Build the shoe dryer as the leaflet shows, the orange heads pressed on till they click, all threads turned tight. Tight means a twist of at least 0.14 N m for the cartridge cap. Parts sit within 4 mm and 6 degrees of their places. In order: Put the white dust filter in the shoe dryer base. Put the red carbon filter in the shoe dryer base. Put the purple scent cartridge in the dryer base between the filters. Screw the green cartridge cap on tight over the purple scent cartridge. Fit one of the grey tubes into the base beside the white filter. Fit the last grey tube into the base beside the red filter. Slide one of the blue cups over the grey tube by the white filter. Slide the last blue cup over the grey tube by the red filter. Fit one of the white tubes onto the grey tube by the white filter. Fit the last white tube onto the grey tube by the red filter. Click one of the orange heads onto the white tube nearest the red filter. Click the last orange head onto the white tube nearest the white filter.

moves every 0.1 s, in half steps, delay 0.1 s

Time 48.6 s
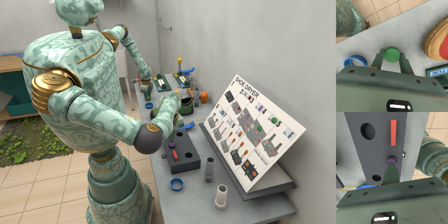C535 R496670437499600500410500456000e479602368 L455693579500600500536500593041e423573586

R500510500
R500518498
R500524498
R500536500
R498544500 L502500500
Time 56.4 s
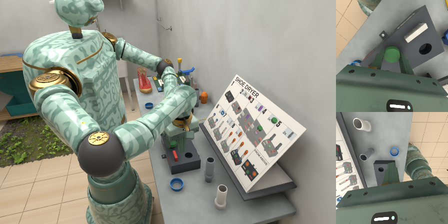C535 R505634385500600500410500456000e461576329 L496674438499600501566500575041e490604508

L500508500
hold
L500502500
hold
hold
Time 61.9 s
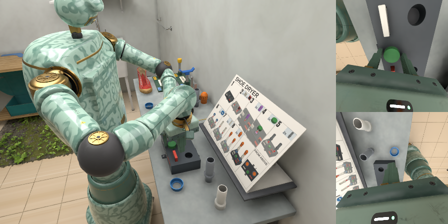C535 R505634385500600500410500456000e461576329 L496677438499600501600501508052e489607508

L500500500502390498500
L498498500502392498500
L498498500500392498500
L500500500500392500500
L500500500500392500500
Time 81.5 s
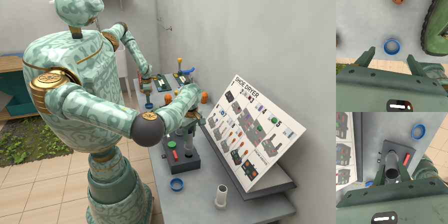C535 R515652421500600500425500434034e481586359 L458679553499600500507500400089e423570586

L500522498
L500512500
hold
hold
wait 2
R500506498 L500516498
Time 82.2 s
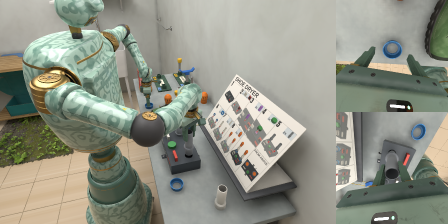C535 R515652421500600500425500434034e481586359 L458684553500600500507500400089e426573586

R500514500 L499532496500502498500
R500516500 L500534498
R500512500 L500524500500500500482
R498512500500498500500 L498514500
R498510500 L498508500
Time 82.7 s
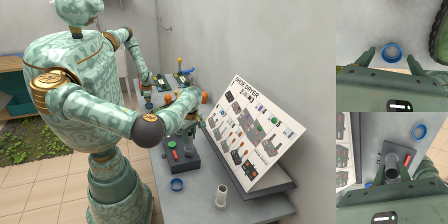C535 R515655421500600500425500434034e481588360 L458691553500600500507500400071e430578586

R498506500 L500504500
hold
hold
hold
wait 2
R500510500498502500500e499514504 L498500500500500500480
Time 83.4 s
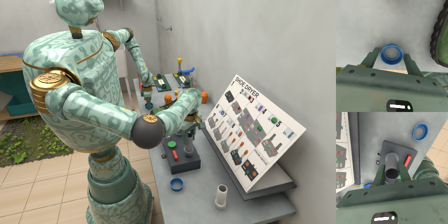C535 R515657421500600500425500434034e481588360 L458692553500600500507500400071e431578585

R500522498
R500528498
R500526500
R500518500
R500510500 L500500498500500500493
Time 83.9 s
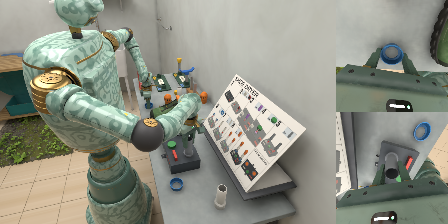C535 R515663421500600499425499434034e480592361 L458692553500600500507500400057e430578585

hold
hold
hold
hold
R500504498 L500470500
R500500498500500500518 L502438500
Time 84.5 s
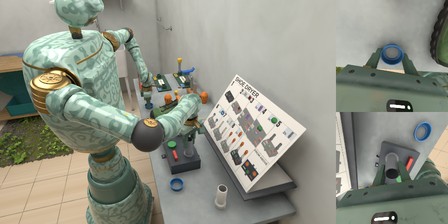C535 R515663421500600499425499434034e480593361 L458689553500600500507500400057e429577586

L507414493
R500494500 L510404480e452460504
R500468498 L520410459500492500500
R501442494 L533424440500484500500
R504434471 L542444424500482500500
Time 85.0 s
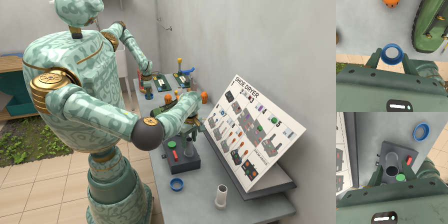C535 R515656420500600499425499434052e480589360 L462667545500600500512500401057e421569587

R507444445 L547460411498480500500
R507486423 L548470406498480500500
R498528413500500500515 L550474406500480500500
R477550417 L550476406500480500500
R455554430502500500528 L548476406500480498500
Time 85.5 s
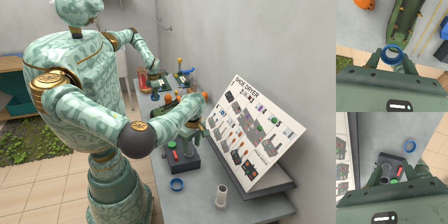C535 R514656401500600499425499434067e473586345 L475658520500600500530500405057e444581582

R439558443 L546476407500480498500e604530450
R432564457500500500504 L548474406500480500500
R445576472e460544474 L549474408500480500500
R464580485 L549476408498480500500
R480570492 L549476408498478498500
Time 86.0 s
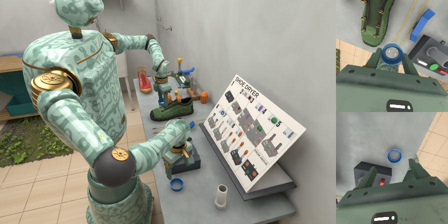C535 R500675390500600500425500434089e462596335 L488651495500600500548500412057e471587565

R491554498 L549474408500480498500
R496536499 L547474409500480498500
R498522500 L547476409500480500500
R500510500 L545480411498478500500
L542486418498478498500
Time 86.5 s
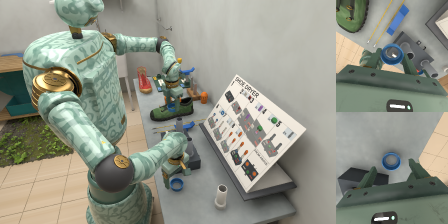C535 R499684390500600499425500434089e461600336 L500645472500600500562500422057e487585546

L532500438498486498500
L520514459
L510520482
L503518495
L498510500500500498500
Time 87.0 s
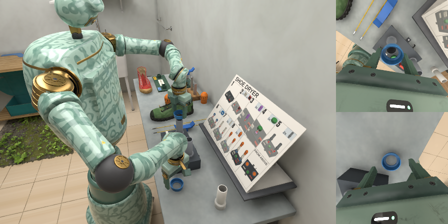C535 R499684390500600499425500434089e461601337 L507648460500600499569499428057e493586531

hold
R500500500
hold
hold
hold
R500516500502500500500 L498508502502500502500
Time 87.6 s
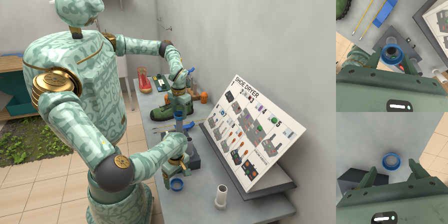C535 R499684390500600499425500434089e461601337 L507648460501600499569499428057e493587531

R502532502 L497516505
R502534502 L498516502502500502500
R500526502500500500482 L500514500
R498516500 L498512500
R498508500 L498510500
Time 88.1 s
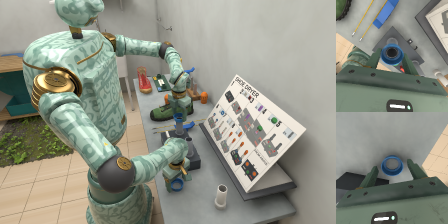C535 R499691390500600500425500434071e461604339 L506652460499600501569501428057e493588530

R500504500
hold
hold
L498500500
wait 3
R498498500500500500480 L500518500
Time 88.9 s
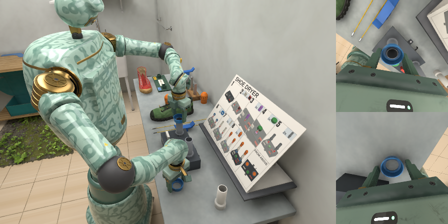C535 R499692390500600500425500434071e461605339 L506653460499600501569501428057e493590530

L500536500500500498500
R500500500 L500544500
L498544500
R498500500500500500492 L498544500
L500544500
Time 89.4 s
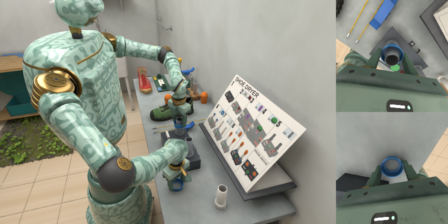C535 R499692390500600500425500434057e461605339 L506663460500600501569501428057e491597529

L498544500
R500500500 L498540500
L500526500
L500512500
hold
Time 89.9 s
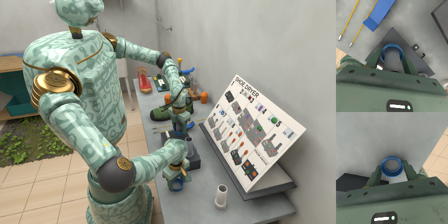C535 R499692390500600500425500434057e461605339 L506673460500600501569501428057e489602528

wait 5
R502500500
hold
hold
hold
R500472500 L500504500
R500438500 L500502502500500500518
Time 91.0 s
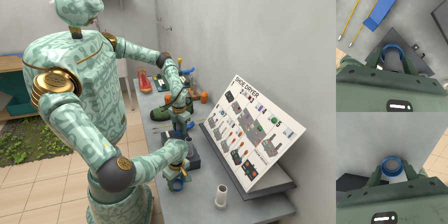C535 R499690390500600500425500434057e461604338 L506673460500600501569501428057e489602528

R502412500 L500500502
R502398502 L500496500
R504392509 L500468500
R508394521500498502500 L501440506
R517398535500490502500 L505424525500496500500
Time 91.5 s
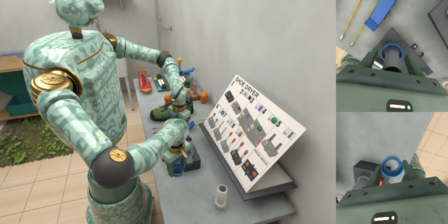C535 R500666392501600501425501434057e462593334 L507668461500600501569500428075e490600529

R527408552498482502500 L511424545500490500500
R535430570498474500500 L520446569500480500500
R540450584500470500500 L526472588500472502500
R540468584500468500500 L528490598500470502500
R538480578500468500500 L529496600500470500500
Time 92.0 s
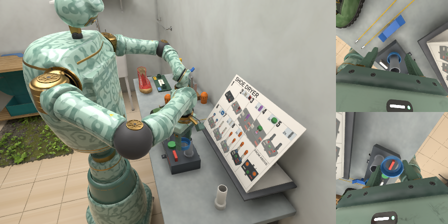C535 R510646411499600500443499418057e477580349 L512654480500600500582500442075e486588546

R529498561502480500500 L525500603500470500500
R519510541502492498500e517514541 L523502601500472500500
R508518519 L519502602502472500500
R503518505 L515500603502470500500
R500512500 L509500604500470500500
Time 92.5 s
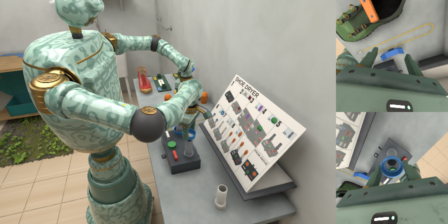C535 R515648421500600500451500413057e481582359 L519655508500600500594500467075e474586563

L503502604500472500497
L499502604500472500500
L495500605500472500500
L488500602502472500500
L485500603502470500495
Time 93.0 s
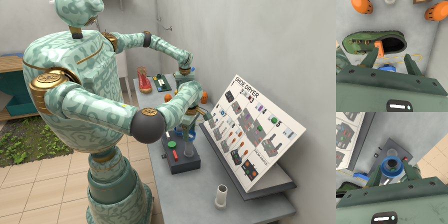C535 R515649421500600500451500413057e481583359 L518655537500600500600500494072e459582575

L483500604500470500500
L482502602500472500500
L482506591500470500500
L486510579500472500500
L490516559502484500500
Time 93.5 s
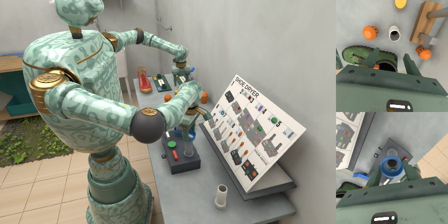C535 R515649421500600500451500413057e481583359 L514657562500600499598500521067e448579581

L492522540502494500500
L494522520
L499518504
L500512498
hold
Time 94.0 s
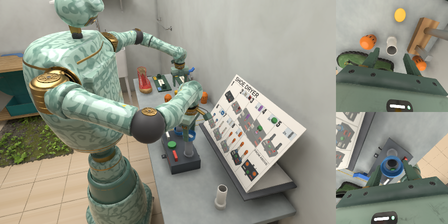C535 R515649421500600500451500413057e481583359 L513662568500600500597500524067e447580581

hold
L500498500
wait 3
R498508500 L498524500
R496514501502498502500 L498548500
R498516500 L498554500
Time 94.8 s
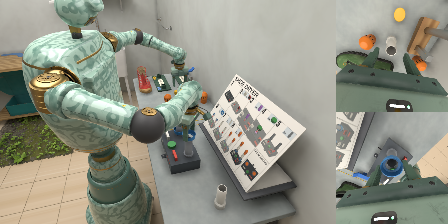C535 R515650421500600500451500413057e481583359 L513664568500600500597500524067e448581581

R500514498 L498546500500502500480
R498512498 L498532498
R498510500 L498516498500500500500
L500506500
hold
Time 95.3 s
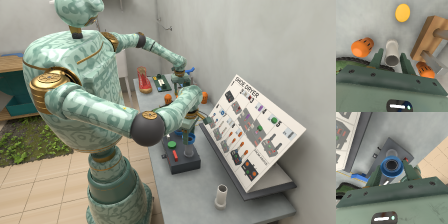C535 R515654421499600501452501412057e481585359 L513675568500600500597500523047e450586579

hold
hold
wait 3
R500518500500502500500 L500498500500500500480
R500538500
R500544500500502498500
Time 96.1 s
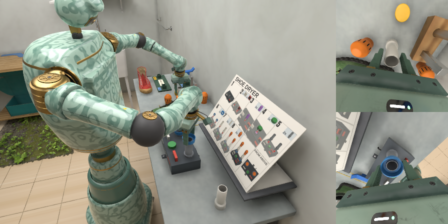C535 R515656421499600501451500413057e481588360 L513675568500600500597500523034e451586579

R500542500
R498544500 L498500498
R500544498
R500544498 L498500500500500500490
R498540500
